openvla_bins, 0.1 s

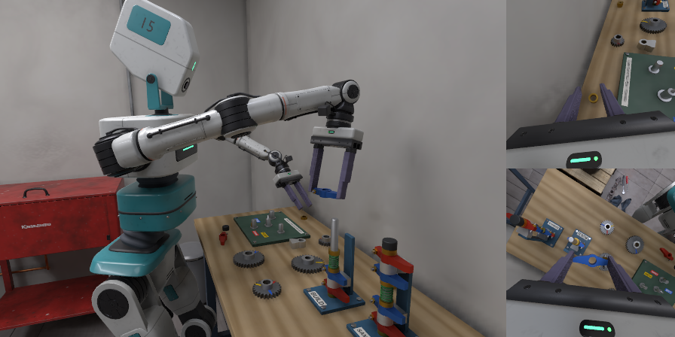R 192 59 832, -17 98 3, -63 -14 77, 81. L 220 157 1366, 46 79 -41, -79 15 -60, 46. Base. Camera 491, -3 -98 -20

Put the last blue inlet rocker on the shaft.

129 132 112 129 152 132 142 128 128 128 128 128 128 91 128 128 128
